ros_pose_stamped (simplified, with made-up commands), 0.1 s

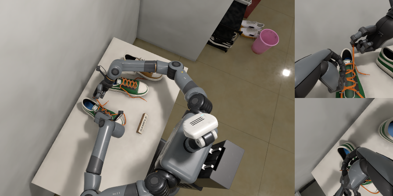R 603 -25 175, -12 98 -17, 36 -12 -93, 0, tips 17 40 107, 24 49 108, 6 45 63, -14 43 56. L 519 9 127, 15 -44 -89, -96 -27 -3, 0, tips 16 -40 107, 24 -51 108, 6 -44 68, -13 -41 61. Base. Camera 238 274 1452, 8 -35 -93, -86 -50 11
right_pose: {position: {x: 0.6035, y: -0.0247, z: 0.1750}, orientation: {x: -0.743, y: -0.178, z: -0.074, w: 0.640}}
right_gripper: {position: 0.0000}
right_thumb: {thumb_x: 0.0173, thumb_y: 0.0398, thumb_z: 0.1072}
right_index: {index_x: 0.0241, index_y: 0.0493, index_z: 0.1084}
right_middle: {middle_x: 0.0056, middle_y: 0.0452, middle_z: 0.0631}
right_ring: {ring_x: -0.0135, ring_y: 0.0427, ring_z: 0.0563}
left_pose: {position: {x: 0.5194, y: 0.0095, z: 0.1272}, orientation: {x: 0.770, y: -0.591, z: 0.198, w: 0.134}}
left_gripper: {position: 0.0000}
left_thumb: {thumb_x: 0.0165, thumb_y: -0.0398, thumb_z: 0.1068}
left_index: {index_x: 0.0243, index_y: -0.0507, index_z: 0.1082}
left_middle: {middle_x: 0.0056, middle_y: -0.0441, middle_z: 0.0683}
left_ring: {ring_x: -0.0133, ring_y: -0.0412, ring_z: 0.0612}
base: {forward: 0.0000, left: 0.0000, turn_left: 0.000}

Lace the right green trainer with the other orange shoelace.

right_pose: {position: {x: 0.6030, y: -0.0172, z: 0.1847}, orientation: {x: -0.703, y: -0.276, z: -0.096, w: 0.648}}
right_thumb: {thumb_x: 0.0183, thumb_y: 0.0450, thumb_z: 0.1050}
right_index: {index_x: 0.0242, index_y: 0.0452, index_z: 0.1061}
right_middle: {middle_x: 0.0056, middle_y: 0.0450, middle_z: 0.0637}
right_ring: {ring_x: -0.0134, ring_y: 0.0422, ring_z: 0.0566}
left_thumb: {thumb_x: 0.0176, thumb_y: -0.0416, thumb_z: 0.1066}
left_index: {index_x: 0.0242, index_y: -0.0499, index_z: 0.1072}
left_middle: {middle_x: 0.0056, middle_y: -0.0441, middle_z: 0.0684}
left_ring: {ring_x: -0.0134, ring_y: -0.0408, ring_z: 0.0611}
